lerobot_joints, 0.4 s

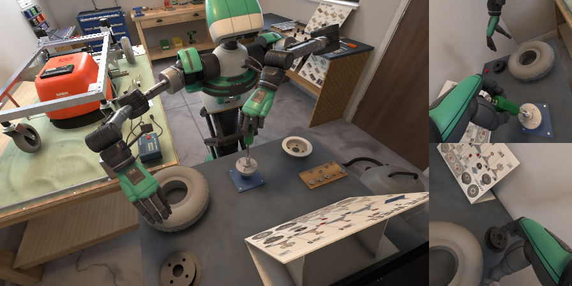R joints 86 64 -54 64 93 -77 -30, 599 -460 190, 0 0 -100, 89 46 0, 96, tips 15 -10 124, 21 99 126, 4 104 126, -12 104 122, -28 102 103. L joints 124 17 -96 86 108 -56 10, 497 -119 262, 0 -1 -100, -50 87 -1, 23, tips 15 -27 124, 24 -66 125, 6 -64 125, -9 -40 63, -21 -39 57. Torso joints 225. Base. Camera 950 -368 690, -70 19 -69, 33 94 -7
{"right_j1.pos": 86.0, "right_j2.pos": 63.6, "right_j3.pos": -54.5, "right_j4.pos": 64.2, "right_j5.pos": 92.6, "right_j6.pos": -77.3, "right_j7.pos": -30.4, "right_grip.pos": 100, "right_thumb_x.pos": 14.8, "right_thumb_y.pos": -9.6, "right_thumb_z.pos": 123.8, "right_index_x.pos": 20.5, "right_index_y.pos": 99.0, "right_index_z.pos": 126.2, "right_middle_x.pos": 4.1, "right_middle_y.pos": 103.6, "right_middle_z.pos": 125.6, "right_ring_x.pos": -12.4, "right_ring_y.pos": 103.9, "right_ring_z.pos": 122.0, "right_little_x.pos": -28.1, "right_little_y.pos": 102.4, "right_little_z.pos": 103.4, "left_j1.pos": 123.9, "left_j2.pos": 16.6, "left_j3.pos": -95.7, "left_j4.pos": 85.7, "left_j5.pos": 108.3, "left_j6.pos": -56.3, "left_j7.pos": 10.1, "left_grip.pos": 24, "left_thumb_x.pos": 14.9, "left_thumb_y.pos": -26.9, "left_thumb_z.pos": 124.2, "left_index_x.pos": 23.8, "left_index_y.pos": -65.7, "left_index_z.pos": 125.5, "left_middle_x.pos": 5.7, "left_middle_y.pos": -64.4, "left_middle_z.pos": 124.9, "left_ring_x.pos": -9.5, "left_ring_y.pos": -40.2, "left_ring_z.pos": 62.6, "left_little_x.pos": -20.5, "left_little_y.pos": -39.2, "left_little_z.pos": 56.7, "t1.pos": 225.3, "forward.pos": 0.0, "left.pos": 0.0, "turn_left.pos": 0.0}

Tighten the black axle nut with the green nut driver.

{"right_j1.pos": 86.0, "right_j2.pos": 63.6, "right_j3.pos": -54.5, "right_j4.pos": 64.1, "right_j5.pos": 92.6, "right_j6.pos": -77.3, "right_j7.pos": -30.5, "right_grip.pos": 100, "right_thumb_x.pos": 15.3, "right_thumb_y.pos": -10.1, "right_thumb_z.pos": 123.4, "right_index_x.pos": 20.7, "right_index_y.pos": 103.3, "right_index_z.pos": 124.7, "right_middle_x.pos": 4.2, "right_middle_y.pos": 103.7, "right_middle_z.pos": 125.5, "right_ring_x.pos": -12.4, "right_ring_y.pos": 104.0, "right_ring_z.pos": 122.0, "right_little_x.pos": -28.0, "right_little_y.pos": 102.5, "right_little_z.pos": 103.4, "left_j1.pos": 113.8, "left_j2.pos": 12.2, "left_j3.pos": -85.1, "left_j4.pos": 72.0, "left_j5.pos": 118.8, "left_j6.pos": -68.9, "left_j7.pos": -27.5, "left_grip.pos": 8, "left_thumb_x.pos": 16.9, "left_thumb_y.pos": -47.9, "left_thumb_z.pos": 117.2, "left_index_x.pos": 21.9, "left_index_y.pos": -53.6, "left_index_z.pos": 121.5, "left_middle_x.pos": 5.5, "left_middle_y.pos": -54.6, "left_middle_z.pos": 121.2, "left_ring_x.pos": -10.4, "left_ring_y.pos": -40.2, "left_ring_z.pos": 58.6, "left_little_x.pos": -20.4, "left_little_y.pos": -39.3, "left_little_z.pos": 52.9, "t1.pos": 225.3, "forward.pos": 0.0, "left.pos": 0.0, "turn_left.pos": 0.0}
